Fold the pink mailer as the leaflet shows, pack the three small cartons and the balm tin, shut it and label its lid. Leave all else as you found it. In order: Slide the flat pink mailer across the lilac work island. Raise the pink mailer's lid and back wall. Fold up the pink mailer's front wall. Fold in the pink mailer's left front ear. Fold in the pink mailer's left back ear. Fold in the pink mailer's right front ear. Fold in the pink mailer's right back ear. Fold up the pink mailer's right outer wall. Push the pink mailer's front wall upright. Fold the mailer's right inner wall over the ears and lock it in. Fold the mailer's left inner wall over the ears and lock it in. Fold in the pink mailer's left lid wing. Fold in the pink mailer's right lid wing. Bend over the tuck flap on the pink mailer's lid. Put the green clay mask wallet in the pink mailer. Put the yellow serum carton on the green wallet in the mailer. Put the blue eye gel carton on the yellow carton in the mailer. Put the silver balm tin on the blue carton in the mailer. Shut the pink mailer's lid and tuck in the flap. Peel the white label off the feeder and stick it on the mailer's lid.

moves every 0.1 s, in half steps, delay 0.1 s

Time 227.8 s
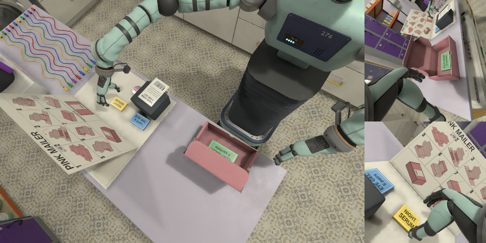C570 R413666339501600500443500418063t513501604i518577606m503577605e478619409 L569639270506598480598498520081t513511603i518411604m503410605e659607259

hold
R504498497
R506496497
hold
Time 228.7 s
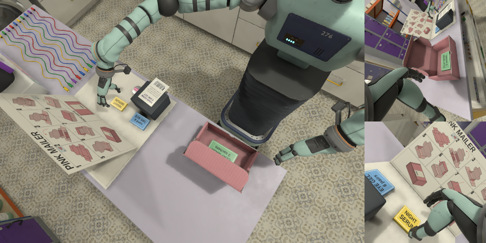C570 R413666338500600500443500418063t513501604i518577606m503577605e478620409 L569639270506598480598498520081t513511603i518411604m503410605e659607259

R502550501500506500500
R502550501
R503538499
R502524501
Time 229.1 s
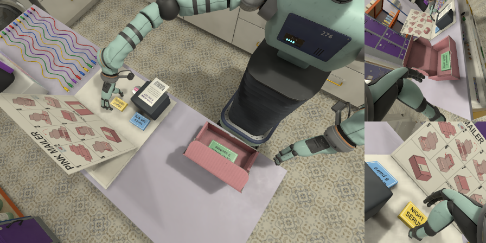C570 R413677338500600500441500420063t513501604i518577606m503577605e478625408 L569639270506598480598498520081t513511603i518411604m503410605e659607259

R504512502e500502491
hold
hold
hold
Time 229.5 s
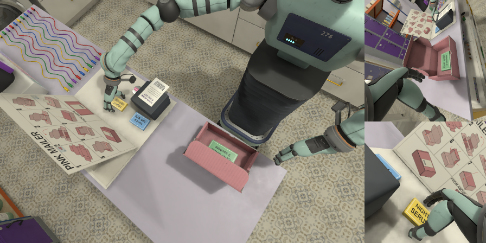C570 R413680338500600500441500420063t513501604i518577606m503577605e478625407 L569639270506598480598498520081t513511603i518411604m503410605e659607259

Rt500504500i500497500m500496500
Rt500505500i500496500m500495500
Rt500505500m500495500
Rt500505500i500496500m500495500
Rt500505500i500496500m500495500
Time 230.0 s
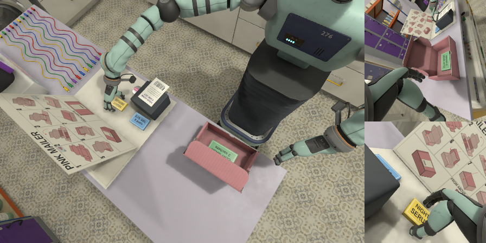C570 R413680338500600500441500420054t513506604i518573606m503572605e478625407 L569639270506598480598498520081t513511603i518411604m503410605e659607259

Rt500504500i500496500m500495500
Rt500504500i500496500m500495500
Rt500504500i500496500m500495500
Rt500504500i500495500m500495500
